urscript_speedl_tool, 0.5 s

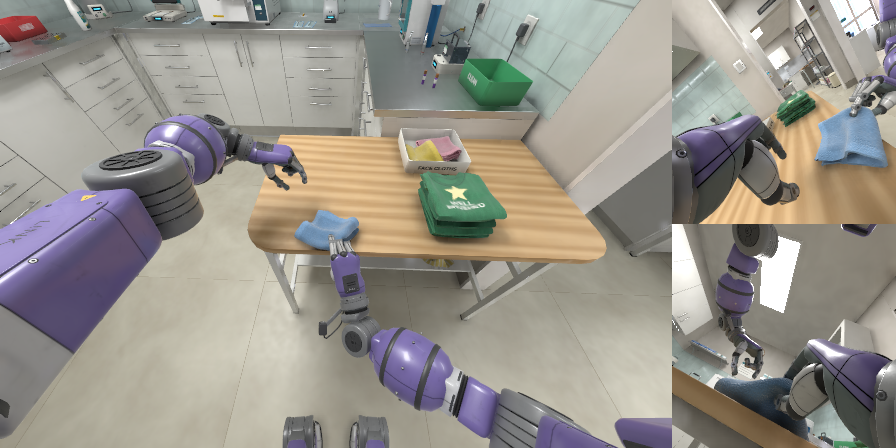R -10 473 314, -24 20 95, -5 -98 20, 1, tips 15 37 123, 16 60 125, 6 45 63, -10 43 56. L -115 417 475, 37 93 2, -93 37 -9, 25, tips 15 -19 124, 15 -74 126, 6 -44 74, -10 -40 66. Base. Head 0 52. Camera 1310, 0 78 62, 100 0 0

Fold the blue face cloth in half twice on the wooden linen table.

speedl(in_tool([0.000, 0.036, 0.005, 0.12, 0.00, -0.01]), a=5) # right
rq_move(255) # right
set_thumb([0.000, 0.000, 0.000]) # right
set_index([0.000, 0.000, 0.000]) # right
set_middle([0.000, 0.000, 0.000]) # right
set_ring([0.000, 0.000, 0.000]) # right
speedl(in_tool([0.017, 0.008, -0.021, -0.02, 0.10, -0.26]), a=5) # left
rq_move(193) # left
set_thumb([0.000, -0.002, 0.000]) # left
set_index([0.000, 0.001, -0.002]) # left
set_middle([0.000, 0.000, 0.000]) # left
set_ring([0.000, 0.000, 0.000]) # left
set_base([0.000, 0.000, 0.000])
set_head([0.00, 0.00])
